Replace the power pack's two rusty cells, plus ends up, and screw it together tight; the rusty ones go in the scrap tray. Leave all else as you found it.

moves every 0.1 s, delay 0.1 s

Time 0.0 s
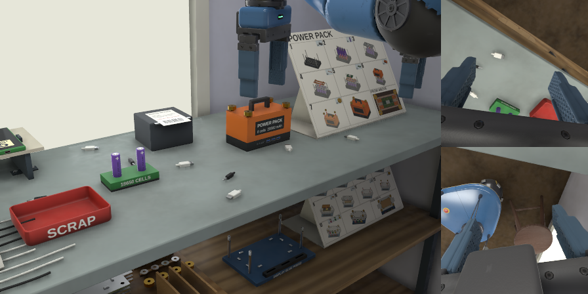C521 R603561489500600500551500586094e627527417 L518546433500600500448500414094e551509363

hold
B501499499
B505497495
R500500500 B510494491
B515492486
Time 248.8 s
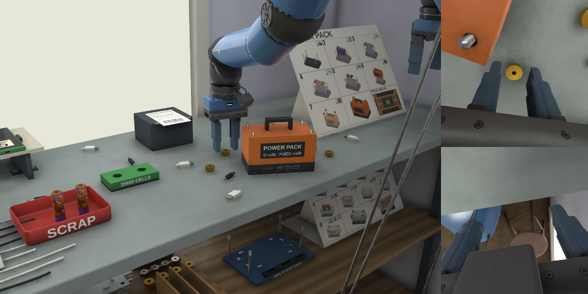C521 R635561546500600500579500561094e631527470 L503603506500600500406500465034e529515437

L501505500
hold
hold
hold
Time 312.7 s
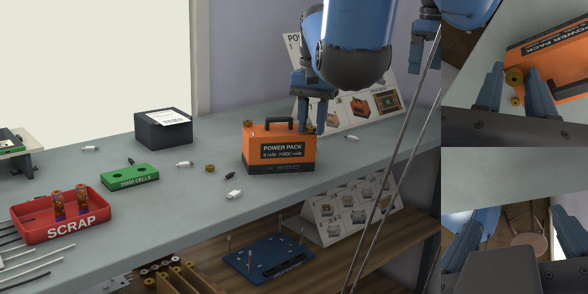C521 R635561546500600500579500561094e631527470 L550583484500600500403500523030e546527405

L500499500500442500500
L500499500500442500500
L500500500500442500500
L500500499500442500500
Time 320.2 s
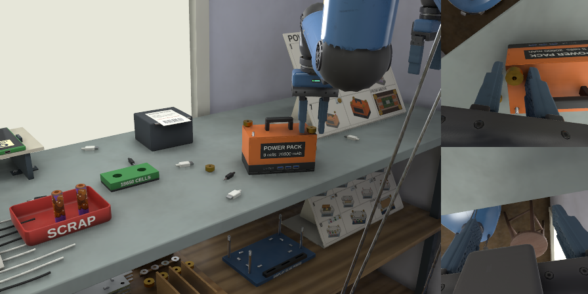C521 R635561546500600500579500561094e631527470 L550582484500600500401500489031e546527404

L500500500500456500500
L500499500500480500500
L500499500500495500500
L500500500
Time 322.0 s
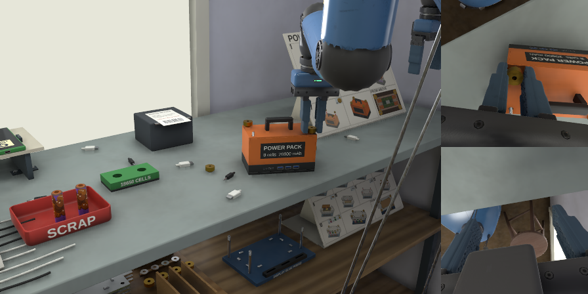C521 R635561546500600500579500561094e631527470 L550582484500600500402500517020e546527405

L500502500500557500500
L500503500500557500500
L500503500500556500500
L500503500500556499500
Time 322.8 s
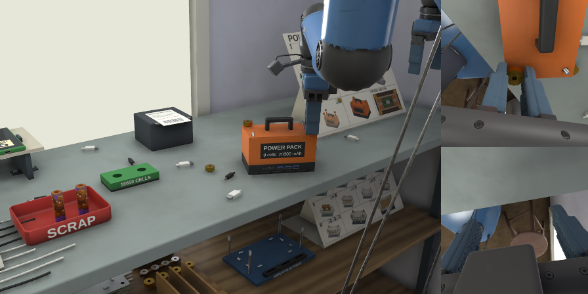C521 R635561546500600500579500561094e631527470 L550583484500600500533500594021e546527405

L500502500500557500500
L500501500500556500500
L500501500500557500500
L500501500500545500500
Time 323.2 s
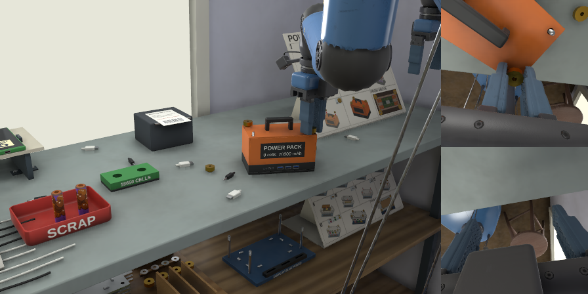C521 R635561546500600500579500561094e631527470 L550583484500600500593500536021e546527405

L500501500500522500500
hold
hold
L500501500500500500514
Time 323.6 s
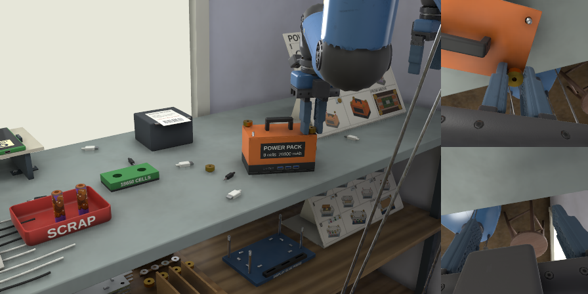C521 R635561546500600500579500561094e631527470 L550583484500600500598500518021e546527404

hold
hold
hold
L500497500
L500488500
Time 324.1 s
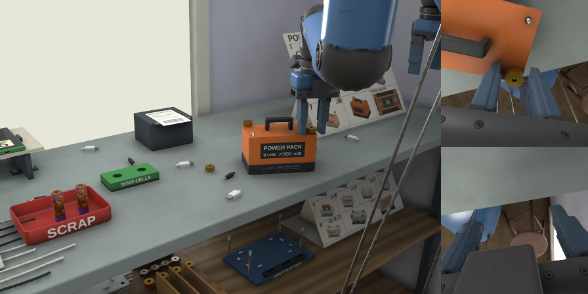C521 R635561546500600500579500561094e631527470 L550583484500600500598500517035e546527404

L500478500500499500500
L500477501500495500500
L501483504500489500500
L502490510500474500500
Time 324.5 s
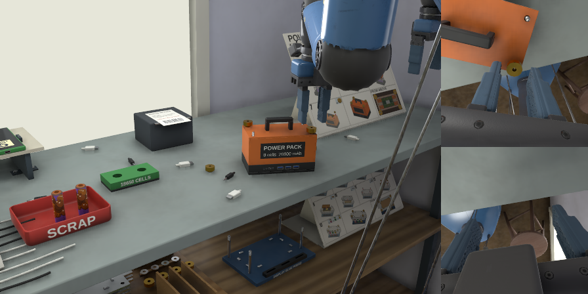C521 R635561546500600500579500561094e631527470 L550575485500600500597500523035e546527406

L504496515500460500500
L505499517499453500500
L505500518500450500500
L504500518500449500500
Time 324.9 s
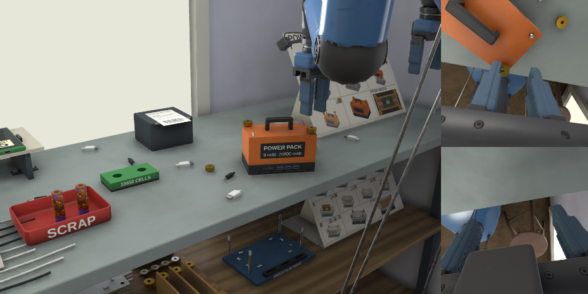C521 R635561546500600500579500561094e631527470 L552573491500600499566501575035e547526414

L504500517500448500500
L505499518501448500500
L505500518501449500500
L504502517500449500500
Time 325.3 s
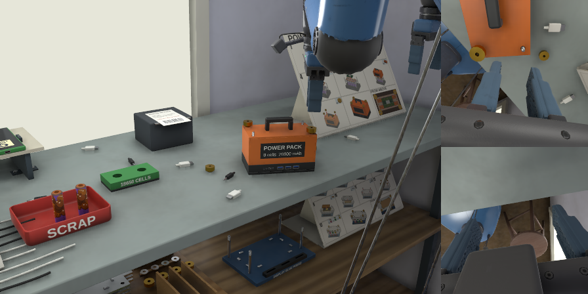C521 R635561546500600500579500561094e631527470 L554573500500600500492500600035e547524421

L504505518500449500500
L505516518500449500500
L505527517500449500500
L504532517500451500500
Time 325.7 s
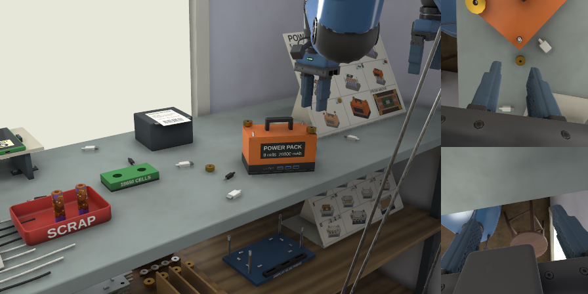C521 R635561546500600500579500561094e631527470 L555579507500600499424500565035e548520429

L504532516501455500500
L503528511501468500500
L502522505500483500500
L502514501500493500500
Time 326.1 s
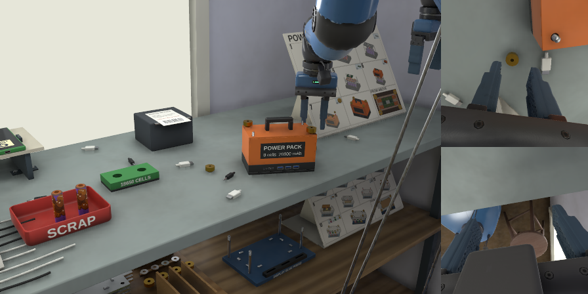C521 R635561547500600500579500561094e631527470 L557592513500600499401500513035e549517436

L502507500
L501503499
hold
hold
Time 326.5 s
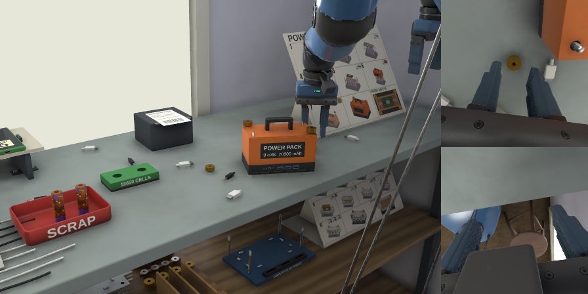C521 R635561546500600500579500561094e631527470 L557595513500600500400500509035e550517437

L500500500
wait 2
L501507500
L502514500501501500500
L501517500
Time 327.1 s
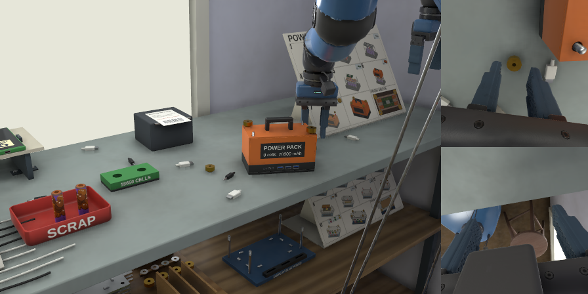C521 R635561546500600500579500561094e631527470 L558598514500600500400500510035e550516438

L499516500
L499513500
L500509500
L500505500
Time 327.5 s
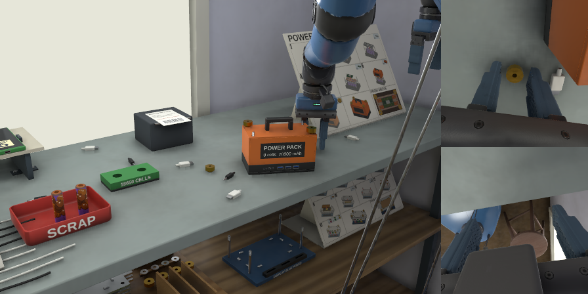C521 R635561546500600500579500561094e631527470 L558604514500600500401500510035e550515440

hold
hold
L500499499500500500478
hold
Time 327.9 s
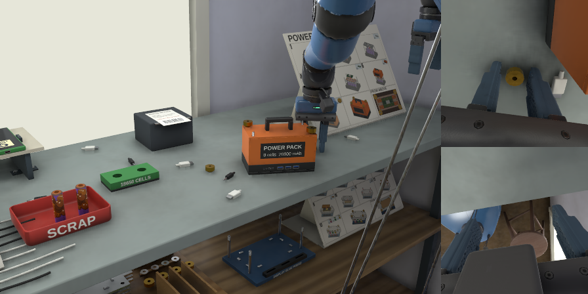C521 R635561546500600500579500561094e631527470 L558605514500600500401500510035e550515440

L500500500
hold
hold
hold
L500498500500500500492
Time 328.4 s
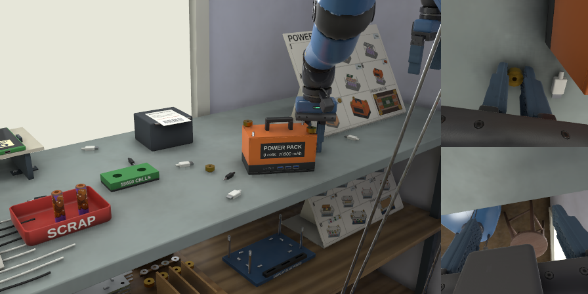C521 R635561546500600500579500561094e631527470 L558605514500600500401500510020e550515440

L500488500500499500500
L500476500500497500500
L499461498500495500500
L499450498500492500500
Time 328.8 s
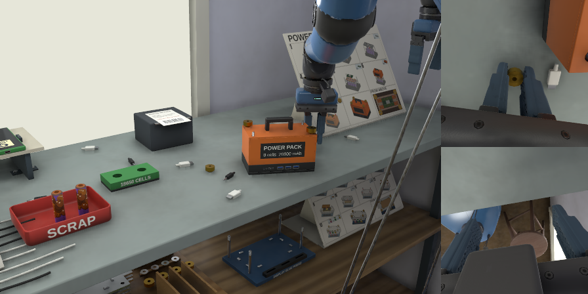C521 R635561547500600500579500561094e631527470 L557594514500600501400500506020e549517435

L499451497499487500500
L498458497499481500500
L496473496499469500500
L495487494499458500500
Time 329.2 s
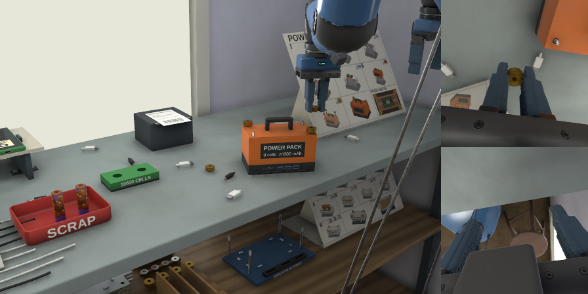C521 R635561546500600500579500561094e631527470 L556576512500600500403500474020e549519432

L495494492500452500500
L495495492500451500500
L494496492500451500500
L494496492500450500500
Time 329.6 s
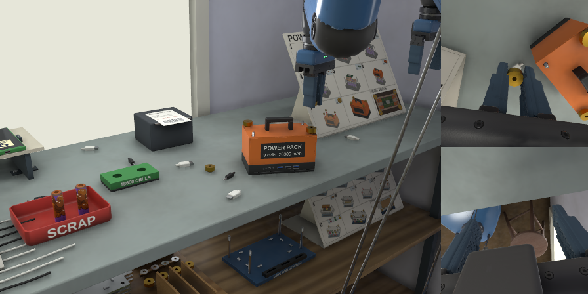C521 R635561546500600500579500561094e631527470 L554574509500600500447500415020e548521429

L495496492500450500500
L495495493500450500500
L494496492500450500500
L495496492500451500500
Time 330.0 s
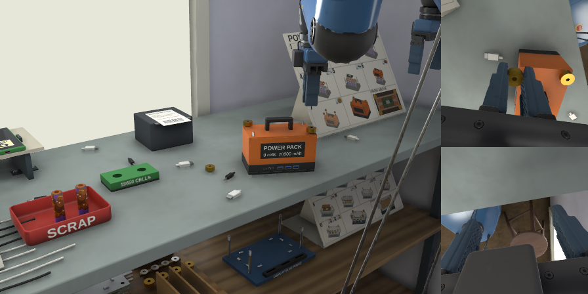C521 R635561546500600500579500561094e631527470 L552572505500600500521500402020e547522425

L495495492500451500500
L494496492500451500500
L494497492500451500500
L495498493500454500500
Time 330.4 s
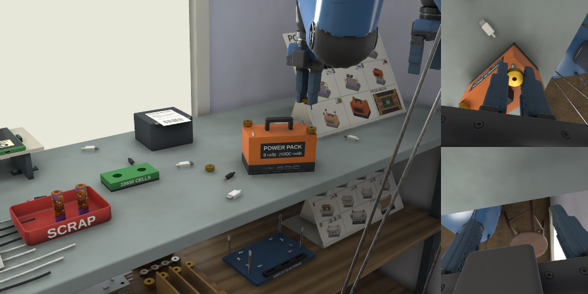C521 R635561546500600500579500561094e631527470 L549571501500600501582500443020e546523422

L497504495500467500500
L498510497500481500500
L498510499500492500500
L498506500500498500500
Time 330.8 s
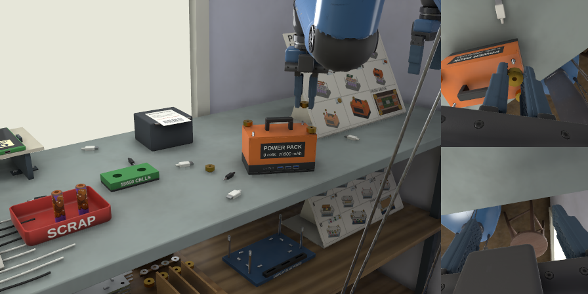C521 R635561546500600500579500561094e631527470 L548574500500600500597500475020e546524420

L499503500
hold
hold
hold
L500505499
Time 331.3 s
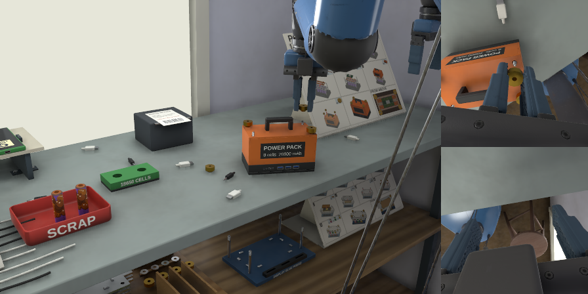C521 R635561546500600500579500561094e631527470 L548575500500600500597500475020e546524420

L500511499499499500500
L500513499
L500512500
L500511500
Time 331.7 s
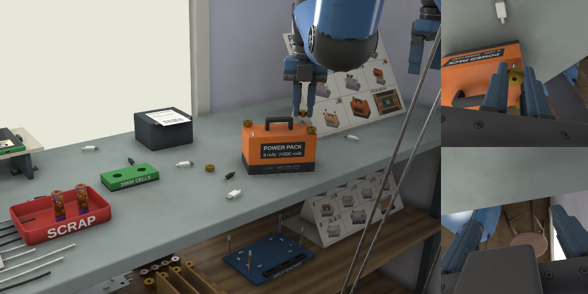C521 R635561546500600500579500561094e631527470 L548579500500600499597500476020e546524420

L500508500
L500505499
hold
hold
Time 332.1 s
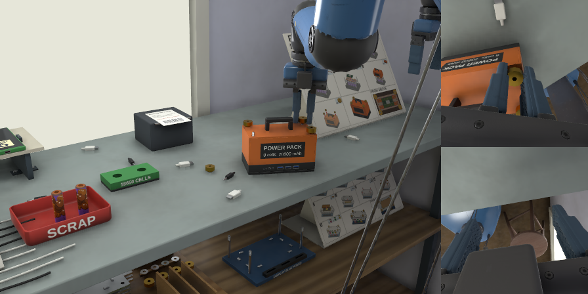C521 R635561546500600500579500561094e631527470 L548582500500600500597500476020e546524420

L500501500500525500500
L500501500500550500500
L500501500500558500500
L500501499500559500500
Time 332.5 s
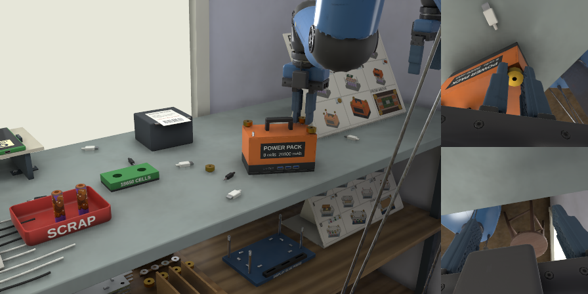C521 R635561546500600500579500561094e631527470 L548582500500600500575500433020e546524420

L500501499500559500500
L500501499500559500500
L500501499500559499500
L500501499500559499500
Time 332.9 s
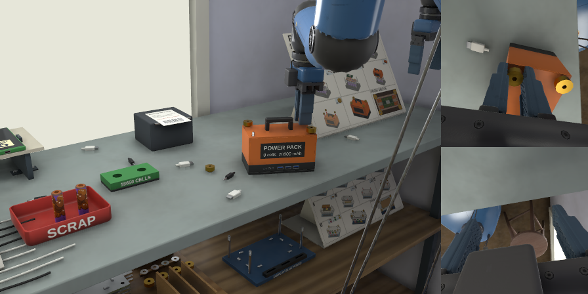C521 R635561546500600500579500561094e631527470 L548582500500600500494500400020e546524420

L500501499500559500500
L500501499499559500500
L500501499499559500500
L500501499500559500500
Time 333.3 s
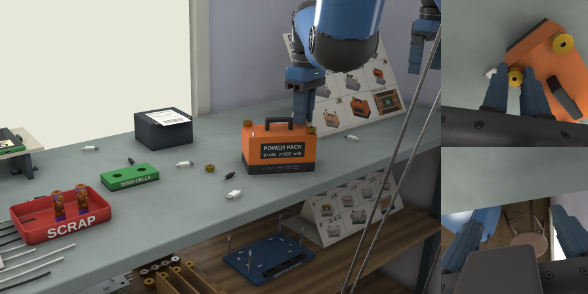C521 R635561546500600500579500561094e631527470 L548582500500600500418500442020e546524420

L500501499500559500500
L500501499499558500500
L500501499499559500500
L500501499500559500500
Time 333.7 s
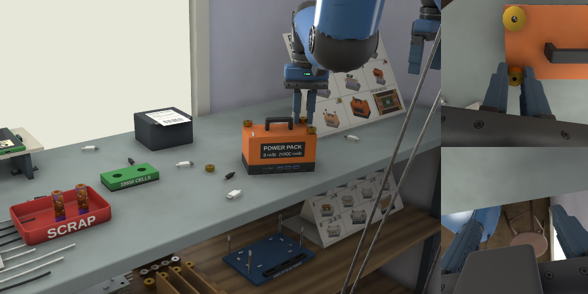C521 R635561546500600500579500561094e631527470 L548582500500600500404500527020e546524420

L500501499500559500500
L500501499499559500500
L500501499499559500500
L500501499500559500500
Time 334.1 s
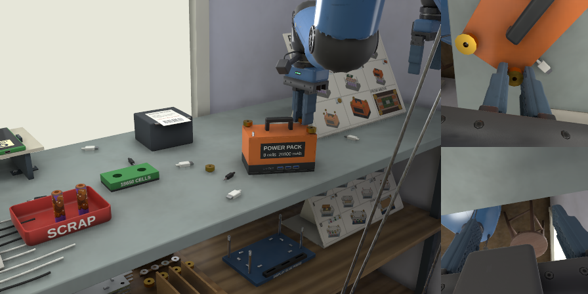C521 R635561546500600500579500561094e631527470 L548582500500600500461500592020e546524420

L500501499500559500500
L500501499499559500500
L500501499499559500500
L500501499500559500500
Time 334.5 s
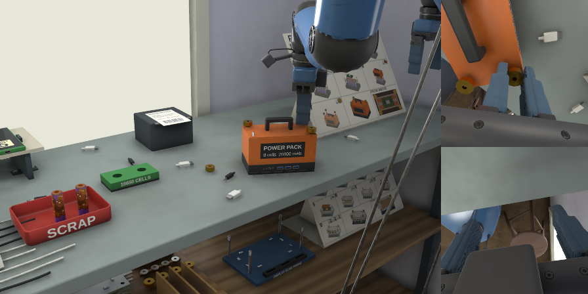C521 R635561546500600500579500561094e631527470 L548582500500600500548500588020e546524420

L500500499500559500500
L500500499499555500500
L500500499500534500500
L500500500500511500500
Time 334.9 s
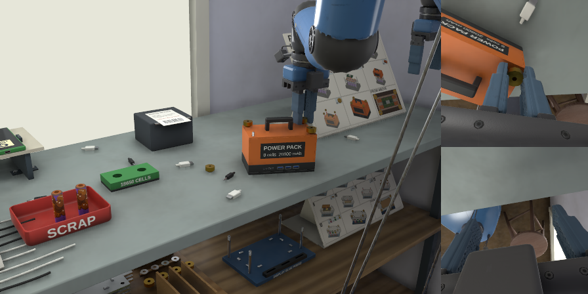C521 R635561546500600500579500561094e631527470 L548582500500600500597500524020e546524420

hold
hold
L500500499500500500510
hold
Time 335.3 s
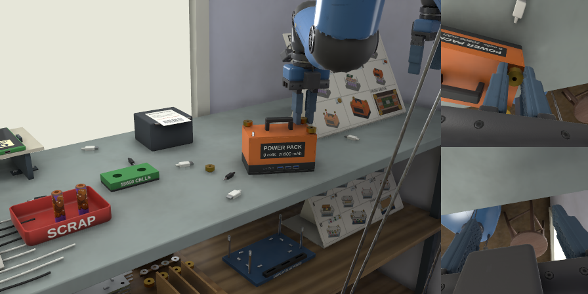C521 R635561546500600500579500561094e631527470 L548582500500600500598500520020e546524420

hold
hold
L500500500
hold
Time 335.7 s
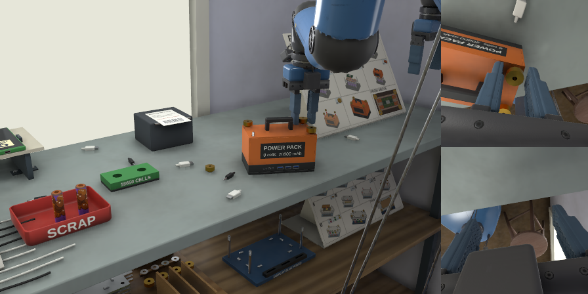C521 R635561546500600500579500561094e631527470 L548582500500600500598500520030e546524420

L500500501500487500500
L500500500500463500500
L500499500500447500500
L500499500500442500500
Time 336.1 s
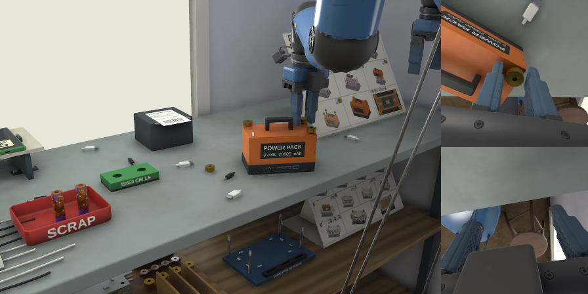C521 R635561546500600500579500561094e631527470 L548582500500600500577500564030e546524420

L500500500500442500500
L500500500500442500500
L500500500500442501500
L500500500500442501500
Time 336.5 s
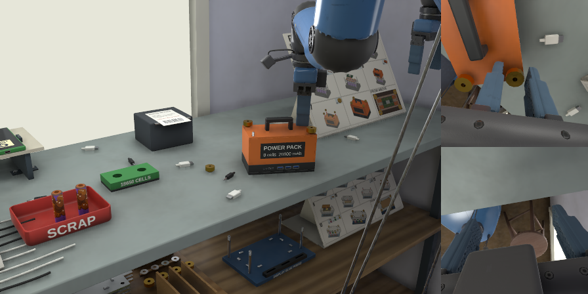C521 R635561546500600500579500561094e631527470 L548582500500600500498500600030e546524420

L500500500500442500500
L500499500500442500500
L500499500500441500500
L500500500500441500500
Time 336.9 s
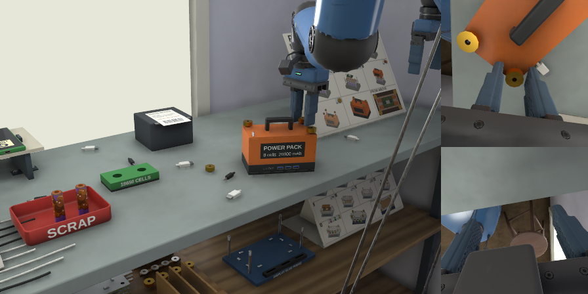C521 R635561546500600500579500561094e631527470 L548582500500600500421500561030e546524420

L500500500500442500500
L500500500500442501500
L500499500500442501500
L500499499501442500500
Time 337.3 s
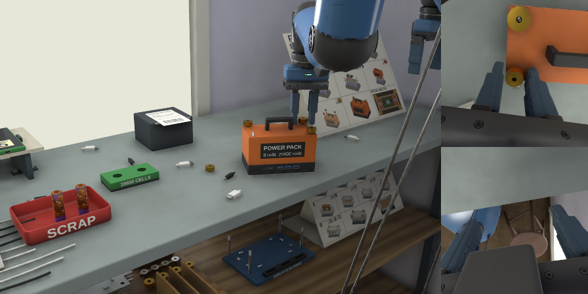C521 R635561546500600500579500561094e631527470 L548582500499600499403499476030e546524420

L500500500501442500500
L500500500500442500500
L500500500500442500500
L500500500500442500500
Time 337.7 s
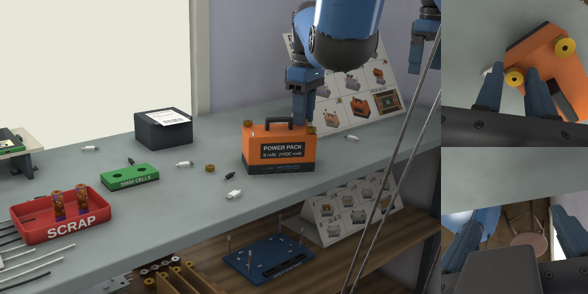C521 R635561546500600500579500561094e631527470 L548582500500600500458500409030e546524420

L500500499500442500500
L500499500500442500500
L500500500500442500500
L500500500500442501500
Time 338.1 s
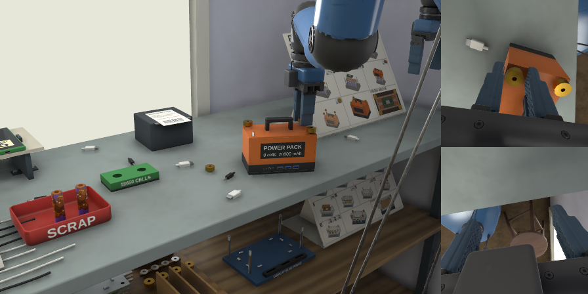C521 R635561546500600500579500561094e631527470 L548582500500600499545499411030e546524420

L500500499500442501500
L500499500501442500500
L500499500501455500500
L500500500500479500500
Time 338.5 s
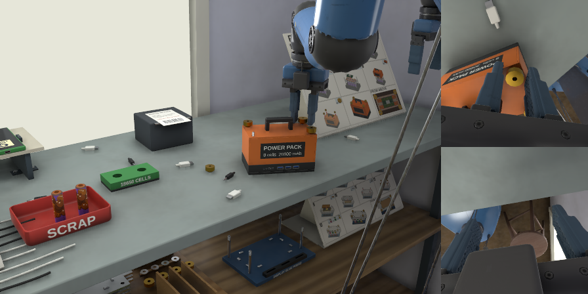C521 R635561546500600500579500561094e631527470 L548582500500600500596500471030e546524420

hold
hold
hold
L500499500500500500483
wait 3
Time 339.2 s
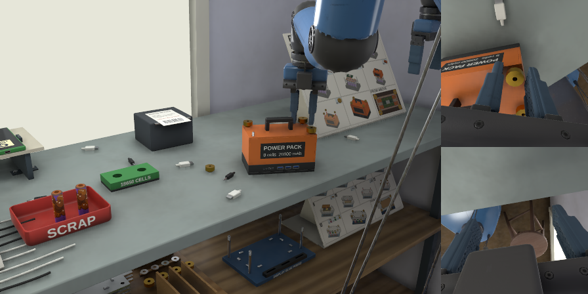C521 R635561546500600500579500561094e631527470 L548582500500600500597500476030e546524420

hold
hold
L500500500500513500500
L500500500500537500500
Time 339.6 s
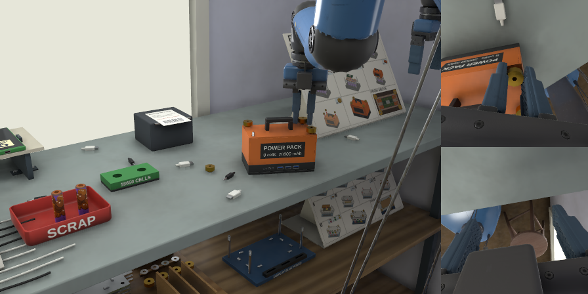C521 R635561546500600500579500561094e631527470 L548582500500600500596500473021e546524420

L501500500500553500500
L501500500500558500500
L501500500500558500500
L501500500500558500500
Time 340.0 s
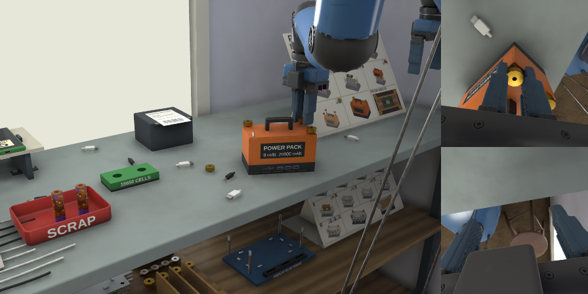C521 R635561546500600500579500561094e631527470 L548582500500600500548500412021e546524420

L501500500500558500500
L501500500500558500500
L501500500500559499500
L501500499500559499500
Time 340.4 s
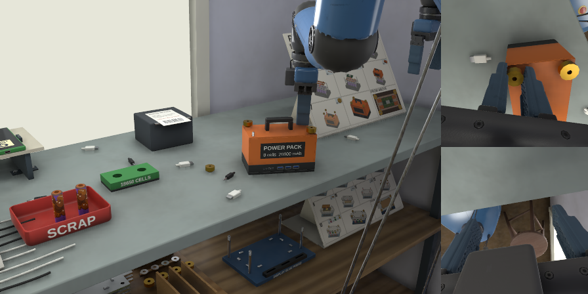C521 R635561546500600500579500561094e631527470 L548582500500600500461500408021e546524420

L501500499500558500500
L501500499499558500500
L501500499499558500500
L501500499500558500500
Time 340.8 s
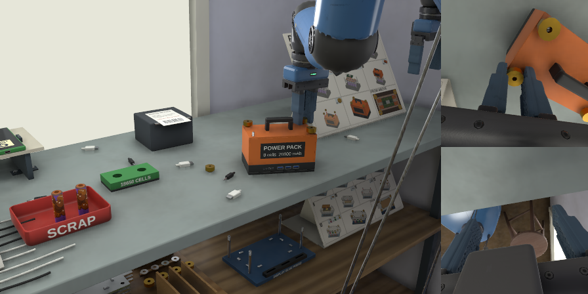C521 R635561546500600500579500561094e631527470 L548582500500600500404500473021e546524420

L501500499500558500500
L500500499499558500500
L500500499499558500500
L500500499500558500500
